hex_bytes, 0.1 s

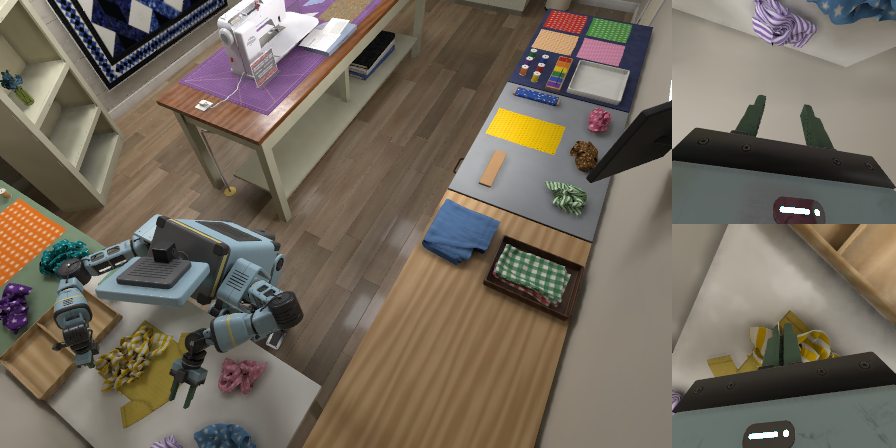R -1097 1485 391, -21 94 -27, -38 18 91, 2. L -624 1323 226, -35 51 -79, 91 -1 -40, 50. Base. Camera 1576, -6 82 56, 100 8 0

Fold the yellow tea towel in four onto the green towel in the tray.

8007F376F800800800FFF8008008008008008008BD800800800
